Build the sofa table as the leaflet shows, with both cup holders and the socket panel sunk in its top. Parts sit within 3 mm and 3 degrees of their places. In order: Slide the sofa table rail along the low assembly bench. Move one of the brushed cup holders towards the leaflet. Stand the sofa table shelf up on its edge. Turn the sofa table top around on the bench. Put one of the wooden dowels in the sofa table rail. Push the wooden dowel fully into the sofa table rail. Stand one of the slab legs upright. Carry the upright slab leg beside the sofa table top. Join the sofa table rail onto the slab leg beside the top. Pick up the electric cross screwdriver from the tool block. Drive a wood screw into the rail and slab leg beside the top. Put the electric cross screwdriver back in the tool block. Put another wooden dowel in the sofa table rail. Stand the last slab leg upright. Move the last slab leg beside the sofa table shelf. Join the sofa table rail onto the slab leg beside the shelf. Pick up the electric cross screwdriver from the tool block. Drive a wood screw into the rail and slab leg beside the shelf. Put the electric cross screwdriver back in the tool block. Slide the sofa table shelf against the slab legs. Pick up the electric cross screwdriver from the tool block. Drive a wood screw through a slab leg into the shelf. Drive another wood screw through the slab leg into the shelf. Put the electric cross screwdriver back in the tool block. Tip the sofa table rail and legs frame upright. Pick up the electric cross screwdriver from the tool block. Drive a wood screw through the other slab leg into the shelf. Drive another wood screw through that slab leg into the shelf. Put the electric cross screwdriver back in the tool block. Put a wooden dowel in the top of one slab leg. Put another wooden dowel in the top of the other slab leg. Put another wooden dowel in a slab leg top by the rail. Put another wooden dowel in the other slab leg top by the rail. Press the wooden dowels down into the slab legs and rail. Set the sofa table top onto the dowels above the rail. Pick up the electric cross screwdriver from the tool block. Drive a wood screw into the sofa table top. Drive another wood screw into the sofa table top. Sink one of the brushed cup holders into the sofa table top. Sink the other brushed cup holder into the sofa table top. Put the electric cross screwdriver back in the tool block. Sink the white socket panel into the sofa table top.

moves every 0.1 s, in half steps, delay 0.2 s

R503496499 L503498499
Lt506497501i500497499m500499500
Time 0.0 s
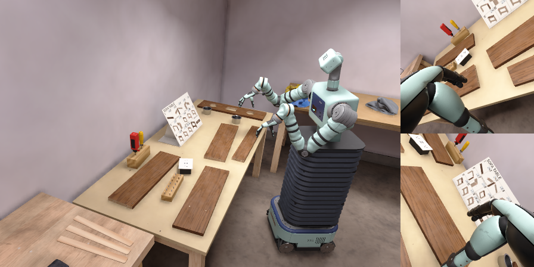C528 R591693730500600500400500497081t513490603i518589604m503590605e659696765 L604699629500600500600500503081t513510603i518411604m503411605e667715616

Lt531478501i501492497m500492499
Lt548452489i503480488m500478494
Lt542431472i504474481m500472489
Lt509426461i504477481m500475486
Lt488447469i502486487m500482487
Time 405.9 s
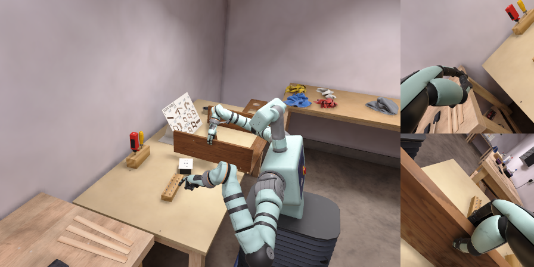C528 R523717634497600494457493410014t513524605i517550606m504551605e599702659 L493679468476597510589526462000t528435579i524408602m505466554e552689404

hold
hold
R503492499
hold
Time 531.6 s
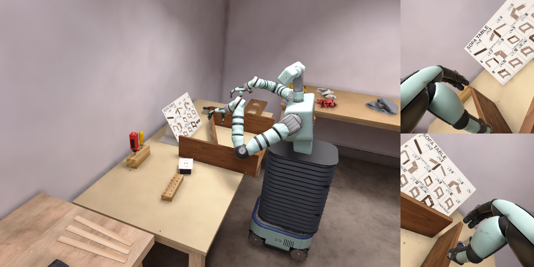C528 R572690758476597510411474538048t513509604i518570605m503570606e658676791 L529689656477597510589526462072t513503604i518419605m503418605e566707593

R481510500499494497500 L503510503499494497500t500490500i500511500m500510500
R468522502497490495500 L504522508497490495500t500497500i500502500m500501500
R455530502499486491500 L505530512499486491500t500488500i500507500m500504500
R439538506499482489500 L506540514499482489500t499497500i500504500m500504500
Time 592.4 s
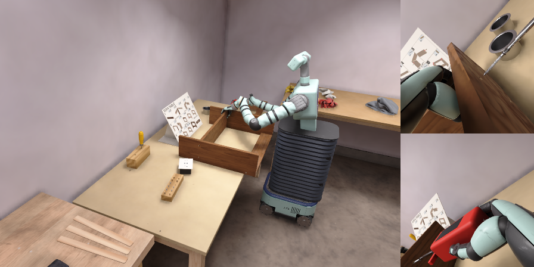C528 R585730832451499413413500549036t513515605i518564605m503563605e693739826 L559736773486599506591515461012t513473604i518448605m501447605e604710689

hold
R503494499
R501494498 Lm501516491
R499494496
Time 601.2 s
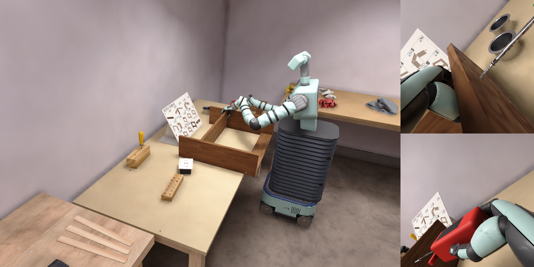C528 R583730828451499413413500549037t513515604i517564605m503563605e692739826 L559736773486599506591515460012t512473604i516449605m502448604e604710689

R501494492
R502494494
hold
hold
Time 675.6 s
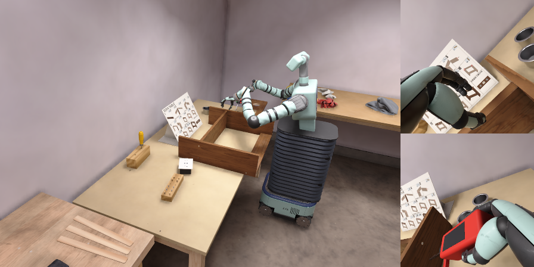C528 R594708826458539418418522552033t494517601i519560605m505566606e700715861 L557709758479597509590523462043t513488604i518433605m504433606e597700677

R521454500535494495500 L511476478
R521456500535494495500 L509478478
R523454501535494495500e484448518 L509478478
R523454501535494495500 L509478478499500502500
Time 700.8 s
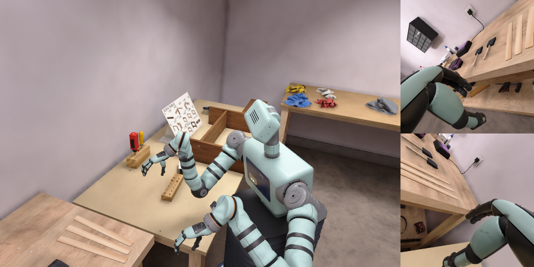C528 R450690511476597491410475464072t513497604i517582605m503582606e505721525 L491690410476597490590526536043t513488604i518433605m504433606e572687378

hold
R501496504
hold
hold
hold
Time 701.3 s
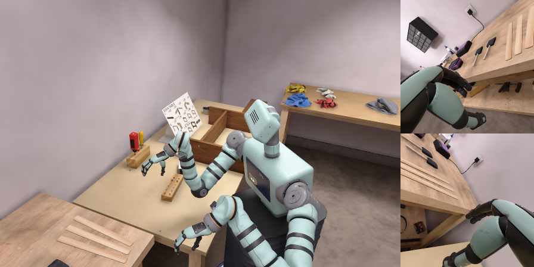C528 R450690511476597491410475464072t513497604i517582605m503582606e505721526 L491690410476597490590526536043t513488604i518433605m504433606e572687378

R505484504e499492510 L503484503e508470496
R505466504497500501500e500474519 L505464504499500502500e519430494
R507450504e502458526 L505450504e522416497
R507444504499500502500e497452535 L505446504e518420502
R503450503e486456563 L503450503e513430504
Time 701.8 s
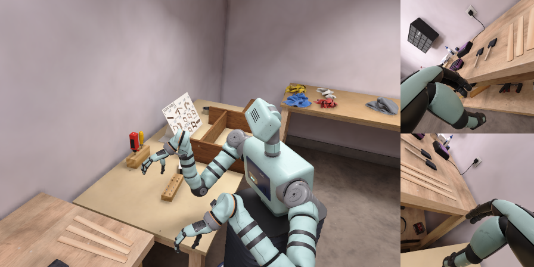C528 R450686511476597490410474464072t513497604i517582605m503582606e505718526 L491686410476596490589526536043t513488604i518433605m504433606e574679376

R499460502e477460589 L499460502e511444506
R497472503501500498500e484460589 L497470501e508454507
R497486503e499470567 L497484501501500498500e508464507
R499498502 L499496502e503484503
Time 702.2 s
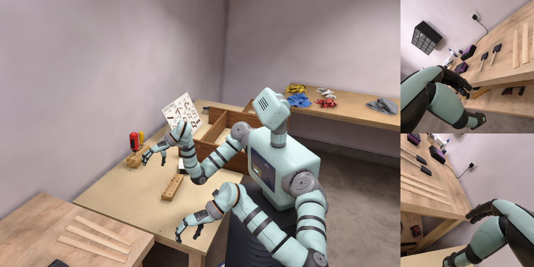C528 R451675511475596490411473464072t513497604i517582605m503582606e503707538 L492675410475596490589527536043t513488604i518433605m504433606e578662377

hold
hold
hold
hold
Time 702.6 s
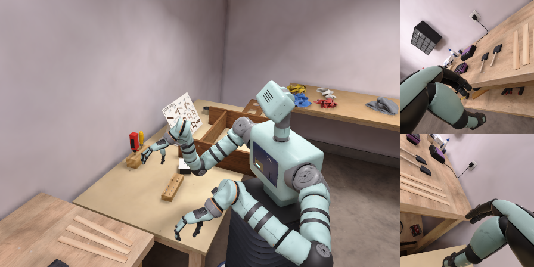C528 R450674512476597491410474464072t513497604i517582605m503582606e503704547 L491674410476597490590526536043t513488604i518433605m504433606e579658378

B499499499
B496497497
B491494494
B485490490
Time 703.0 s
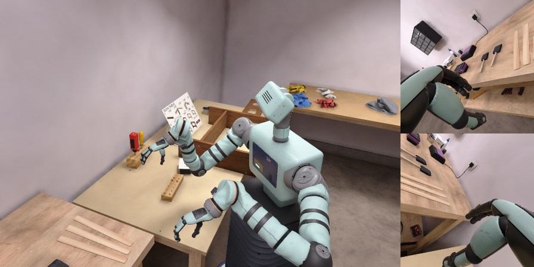C528 R450674511476597491410474464072t513497604i517582605m503582606e503704547 L491674410476597490590526536043t513488604i518433605m504433606e579658378

R506494508498500499500 B481487487
B476484484
B471481480
B467478477
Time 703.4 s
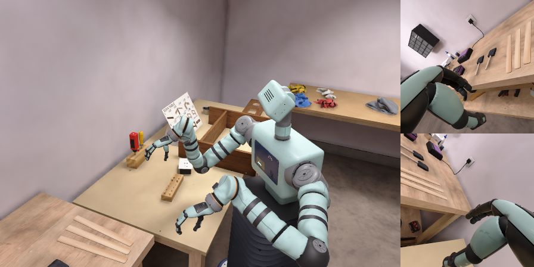C528 R454674522476597491409474467072t513497604i517582605m503582606e508704555 L492674419476597491591526533043t513488604i518433605m504433606e580657384

B463475475
B459473472
B456472469
B452469467
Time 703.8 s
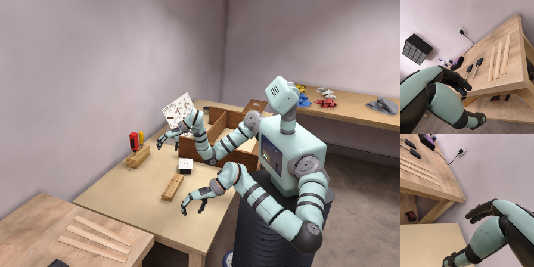C528 R465674546475597493407474473072t513497604i517582605m503582606e522704575 L496674440475597493593526527043t513488604i518433605m504433606e581657400

L504496501 B449467466
B446466464
B445465462
B443463461
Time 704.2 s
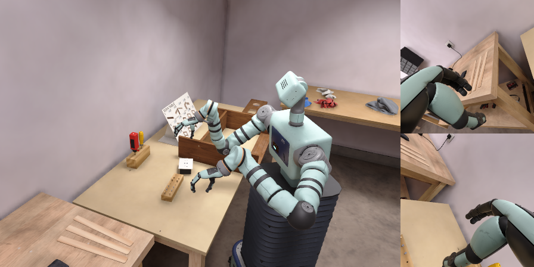C528 R485674579475597495405474483072t513497604i517582605m503582606e544704602 L504674471475597495595526518043t513488604i518433605m504433606e585657422

B441462461
B440462460
B440462459
B440462459
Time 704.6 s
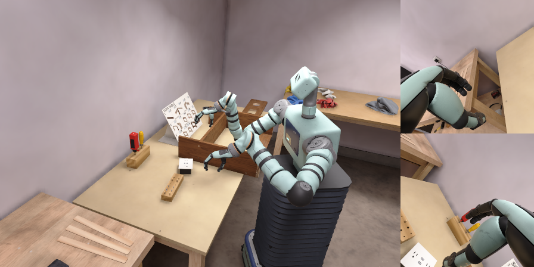C528 R512674616474597498404474495072t513497604i517582605m503582606e573704632 L519674507474597498596526506043t513488604i518433605m504433606e593658449

B441462460
B441463460
B442464461
B444464462
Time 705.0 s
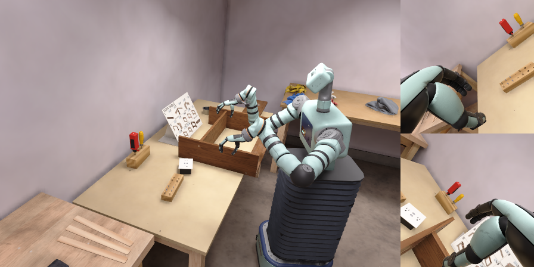C528 R541674648474597501404474505072t513497604i517582605m503582606e608704660 L536674538474597501596526495043t513488604i518433605m504433606e604658475

B446465463
B448467465
B451469467
B454470469
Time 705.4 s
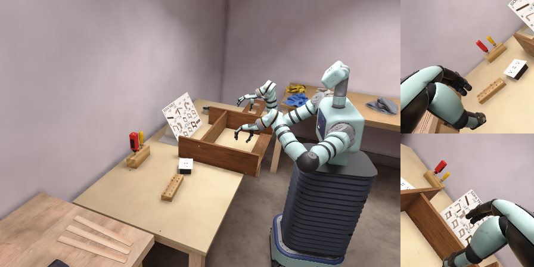C528 R581674681475597504405474518072t513497604i517582605m503582606e644704681 L561674573475597505595526482043t513488604i518433605m504433606e618658498

B458472471
B462475474
B466478477
B470480479
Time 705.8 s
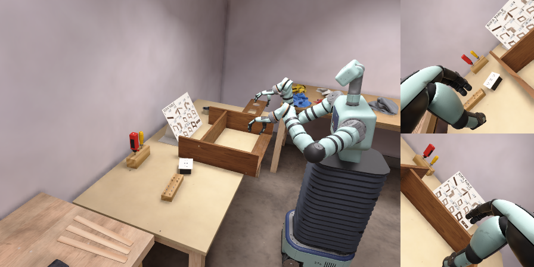C528 R613674702475597507407474528072t513497604i517582605m503582606e675704696 L582674596475597507593526473043t513488604i518433605m504433606e631658516

B474483482
B479486486
B484489489
B489493492
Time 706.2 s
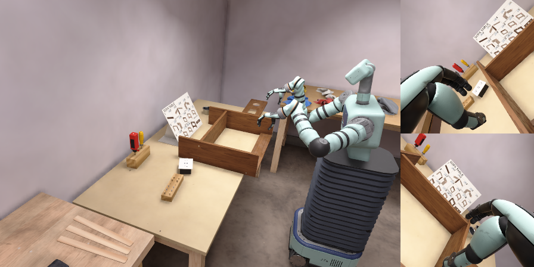C528 R635674714476597509410474534072t513497604i517582605m503582606e697704704 L597674611476597509591526467043t513488604i518433605m504433606e641658527

B494496496
hold
hold
hold
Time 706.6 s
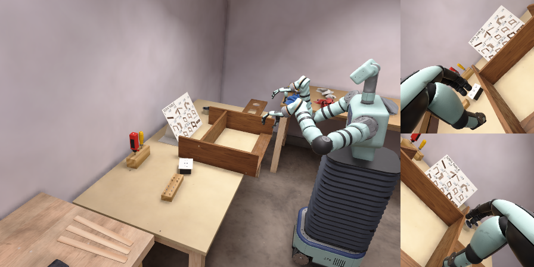C528 R644674718476597509410474536072t513497604i517582605m503582606e705704706 L603674616476597509590526464043t513488604i518433605m504433606e645658532

hold
hold
hold
hold
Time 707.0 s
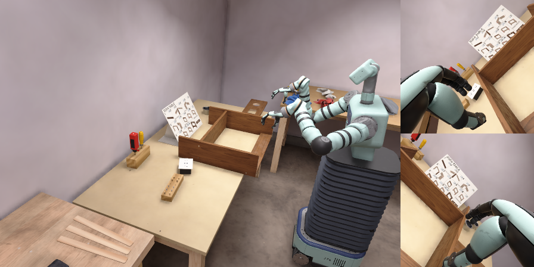C528 R643674717476597509410474536072t513497604i517582605m503582606e705704706 L603674615476597509590526465043t513488604i518433605m504433606e645658531

hold
R504508499501502503500t500506500i500496500m500496500 L504508501501500504500t500504500i500496500m500497499
R508522496504502508500i500491500m500491500 L509522505503498509500
R511540493508502515500t500506500i500490500m500490500 L514540509504496514500m500497500
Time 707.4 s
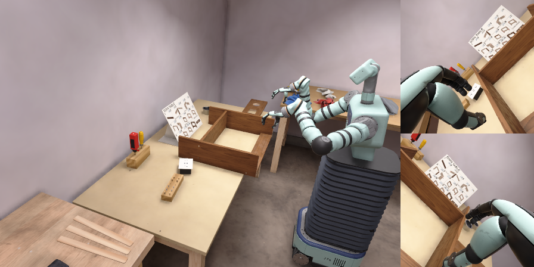C528 R643674717476597509410474536072t513497604i517582605m503582606e705704706 L603674615476597509590526465043t513488604i518433605m504433606e645658531

R513558492510504520500t500506500i500496500m500495500 L517558512506496521500
R514578490513506525500t500502501i500501500m500500499 L523578514508496528500
R516592488515508530500t500509500i500496500m500498499 L526592517510494533500
R517600487517508533500t500502500i500499500m500498500e637542513 L525600519510494535500
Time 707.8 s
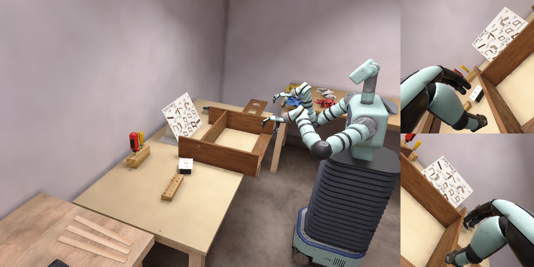C528 R644683716467593516414463537055t513504604i517572606m504572606e719712710 L605683617465593512587537468050t513492604i518429605m504429605e646666531

R517602487517508533500t500506500i500497500 L525602519509494537500
R517602487517506533500t500498500i501500500 L526602517511494537500e540590519
R515604486519506533500 L528604517511494537500e540580526
R515604486518508535500 L525604519512494535500e541578534
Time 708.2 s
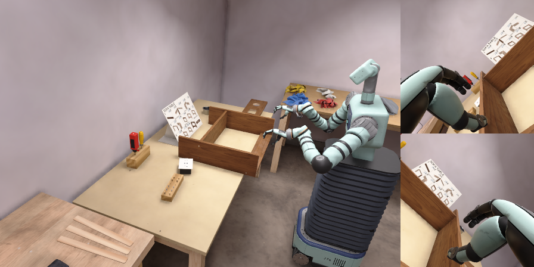C528 R647705714448580530428440536049t513510605i517571606m504571605e747722712 L609705621442580516576560475051t513492604i518429605m504429605e653687533

R515606486516508535500t500499500e551520439 L525604519510494535500e543576543
R513606485517508533500e525516447 L524604518509494537500e544570552
R511606487517508531500e498510461 L521602519510494535500e545566561
R501598492516506528500 L512596523509496530500e542558570
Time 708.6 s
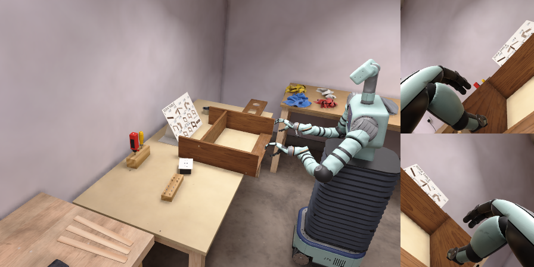C528 R650728711432559543448420530050t513508605i518571606m504571605e764727701 L614728625422560518558580484051t513492604i518429605m504429605e662705540

R490586497513504523500i499500500 L499586523508496526500e537546579
R482568503509502518500 L489570520505498518500
R477552505506502513500 L484554516503498511500
R479536506 L482536511
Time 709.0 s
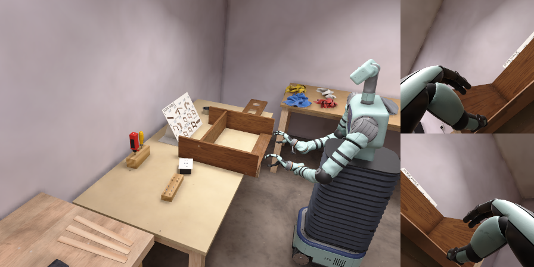C528 R650750710424538553468408521050t513508605i518571606m504571605e759729695 L616749630409538519537593493051t513492604i518429605m504429605e672718556

R483520507 L483520507500500500500
R492506506 L489506503
R499498502
hold
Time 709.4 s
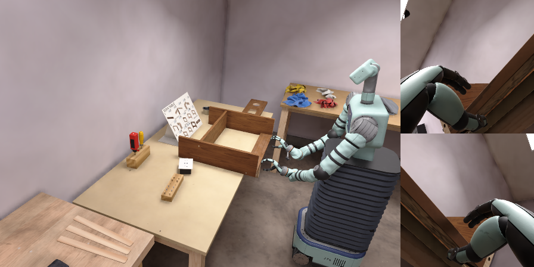C528 R645759711422532554474405518050t513508605i517571606m504571605e748729693 L612759634407532519532595494051t513492604i518429605m504429605e675721568

L503498499
hold
R500498500 L500496500
R495498503 L495496503
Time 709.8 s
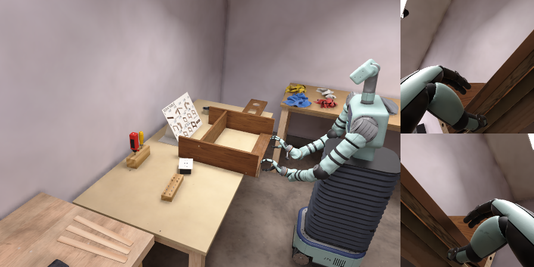C528 R644759711423533554473405519050t513508605i517571606m504571605e747729693 L611759634407533519532595494051t513492604i518429605m504429605e675721568

R488496505 L488496505
R478496510 L478496510
R468498513 L468498513
R464498514 L464498514
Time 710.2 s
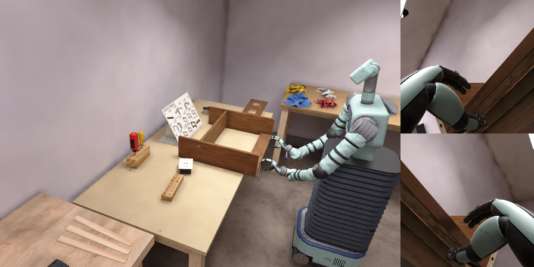C528 R643759712423533554473405519050t513508605i517571606m504571605e746728693 L610759634407533519532595494051t513492604i518429605m504429605e674720569

R466496514 L468496515
R475494511 L475494511
R486496506 L486496506
R493496502 L495496503
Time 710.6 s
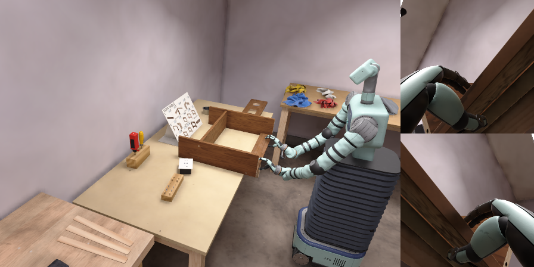C528 R635759715423532554473405519050t513508605i517571606m504571605e737726693 L602759638407532519532595494051t513492604i518429605m504429605e672718577

hold
hold
hold
hold
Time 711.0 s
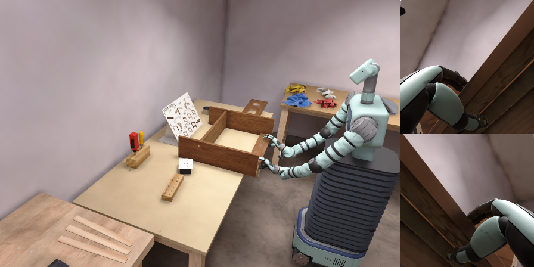C528 R633759716423533554473405519050t513508605i517571606m504571605e734725694 L600759639407533519532595494051t513492604i518429605m504429605e672718579

Rt500502500i500498500m500497500 Lt500496500i500503500m500503500
Rt500505500i500496500m500495500 Lt500494500i500506500m500505500
Ri500496500m500495500 Lt500494500m500505500
Rt500504500i500495500m500495500 Lt500495500i500505500m500505499
Rt500504500i500495500m500495500 Lt500496500i500505500m500505499
Rt500504500i500495500m500495500 Lt500496500m500505500
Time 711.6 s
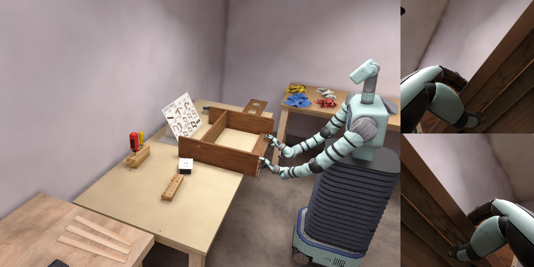C528 R633759716423533554473406519042t513512605i517567606m504566605e734726694 L600759639407533519532594494040t513487604i518435605m504434605e672718579

Rt500504500i500494500m500495500 Li500504500m500504500
Rt500504500i500494500m500495500 Lt500497500i500504500m500504500
Rt500505500i500494500m500495500 Lt500497500i500504500m500504500
Rt500505500i500494500m500495500 Lt500496500i500504500m500504500
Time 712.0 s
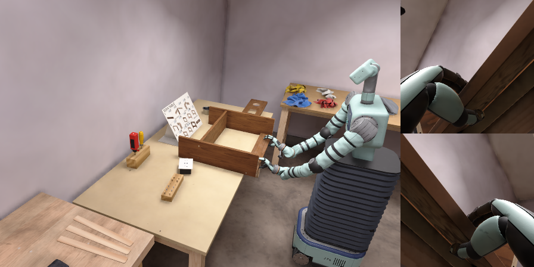C528 R633759716423533554473406519031t513516605i517560606m504560605e734726694 L600759639407533519532594494031t513483604i518440605m504440605e672718579

Rt499505500i500494500m500495500 Li500504500m500504500
Rt499505500i500494500m500495500 Lt500496500i500504500m500504500
Rt500505500i500499500m500500499 Lt499496500i500504500m500504500
Rt501509497i500492497m500496498 Li500499500m500499500
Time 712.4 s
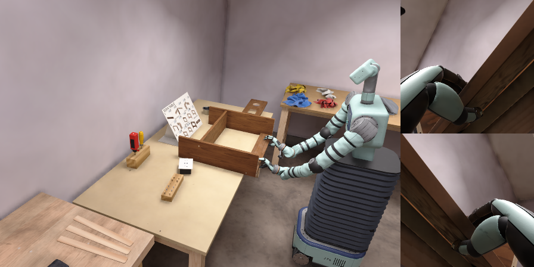C528 R633759716423533554473405519021t513521605i517555606m504555606e734725694 L600759639407533519532595494023t513480604i518444605m504444605e672718579

Rt503527489i499479491m500490495 Lt500496500
Rt506540477i499469484m500483493 Lt501492498i500507498m500504499
Rt507543473i500467481m501483492 Lt503474490i499521493m500512496
Rt507542472m501482491 Lt506461477i499530485m500518492
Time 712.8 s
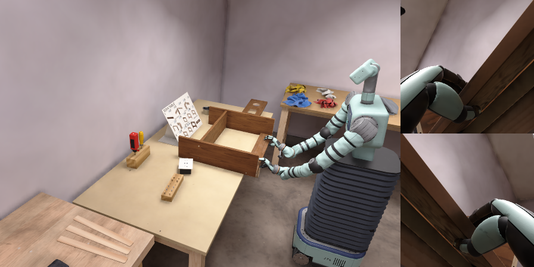C528 R632759716423532554473405519016t513525604i516553605m503553605e734725694 L600759639407533519532595494020t513476604i518444605m504444605e672718579

Lt506458473i498531483m500518491
Lt507458472i499531483m501518491
Ri499469482 Lm503519491
hold
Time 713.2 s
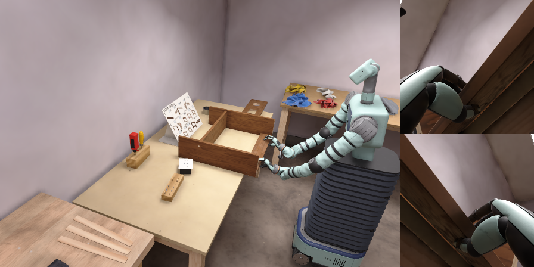C528 R632759716422531555474405517014t513525604i517551605m499553605e733725693 L600759639407532519531595494015t512474604i517448605m501446605e672718579

hold
R503492499 L502490501
R503482499495500496500 L502482501497500495500
R503470499496500494500 L503470499496500494500
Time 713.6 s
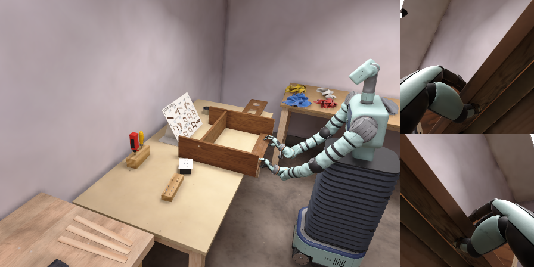C528 R632759716422531555474405517014t513525604i517551605m499553605e733725693 L599759638407531519531595494014t514474604i518448605m508446605e672718580

R505458497496500492500 L504458499496500492500
R505446497495500490500 L504446499497500491500e470482450
R505436497495500490500t505543473m505482491 L505436497497500491500e466476449
R508428496495500490500 L506426496495500490500
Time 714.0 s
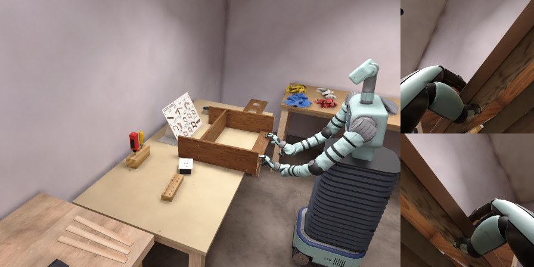C528 R632752717423534555471406519014t513525604i517551605m499552605e738726696 L599752639408534518533594493014t513475604i518449605m508447605e669717573

R508420496495500490500 L508416496493500489500
R508416496495500488500 L509412497495500490500t507456471i498528484
R508416494497498489500 L508412496495502490500e473470466
R510418495497498491500 L508414496494502492500e473468472
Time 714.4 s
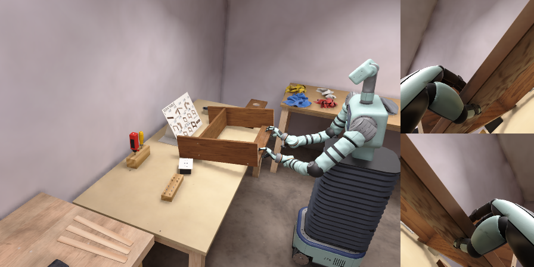C528 R633737716426541553464409521014t513525604i517551605m499552605e746728698 L600737638410542516540591489014t514475604i518450604m508448605e663712561

R510418495497500491500 L509416497494500492500e478472478
R510418495497500491500 L510416495494500492500i498526485e478474482
R510416495497500491500 L511414493494500492500e480474485
R513416494497500491500 L513414494495500490500e481474488
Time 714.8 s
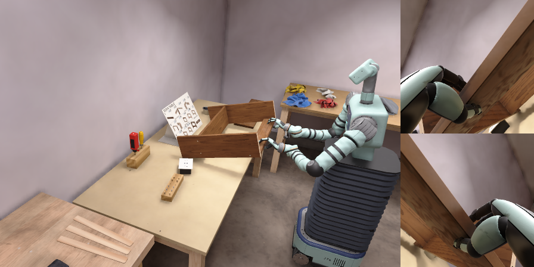C528 R634720715430549552457413523013t513525604i517550605m500551605e749728697 L601720637414549514547587485013t514476604i518450604m508449604e658706554

R513418492497500489500 L513416494495500490500e482474492
R513418492497500489500 L513416492494500492500e482476496
R513418492497498491500 L515416492496500492500e484478499
R516414490497498491500t504543472m505483490 L516416490494500492500t507455469e482478503
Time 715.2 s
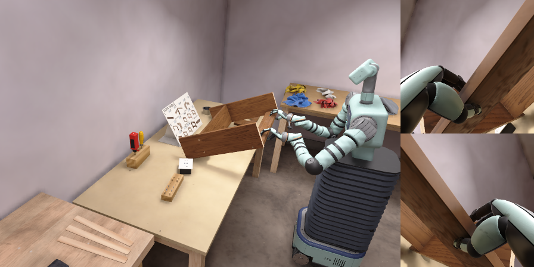C528 R635704714434556550449418525013t513525604i518550605m500551604e746727698 L603703636418556512553582481013t514476604i518451604m508450604e654700551

R516414488497498489500 L516416490494500492500e483478507
R516418488497498489500e441480502 L518416489495500490500e484482512
R516418488497498489500e436472515 L519416487495500490500e484482518
R519418487497500489500e431464524 L521418488495500490500t507456471i498526485m496516491e484484522
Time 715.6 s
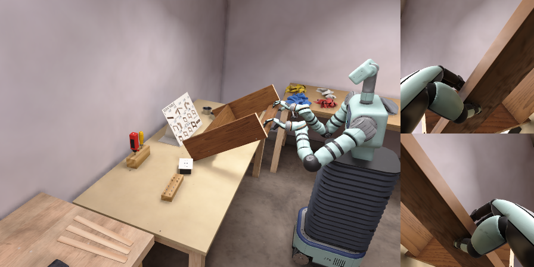C528 R638687712439563547441423526013t512525604i518550605m500550604e736725699 L605686634423563510560577477013t514475604i518450604m508449604e650696551

R519418487497500489500e428458521 L521418486495500490500e484486531
R521418486497498489500t504542473i499470482m505482490e424452513 L524418485493500489500e486488537
R522418484498498487500e423448504 L525418483493500489500e487488548
R523420482496498486500e420442493 L525420481494500487500t507457470m498515492e490490558
